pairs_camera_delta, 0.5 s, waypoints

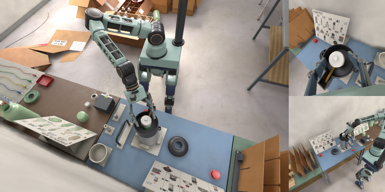R 4 123 802, 33 88 35, -91 39 -14, 84. Base. Camera 1071, -9 -50 -86

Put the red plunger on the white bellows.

position x=+7 y=-16 z=-37 rotation rx=+0.0 ry=+0.0 rz=+0.0 | base forward=+0 left=+0 turn_left=+0.0
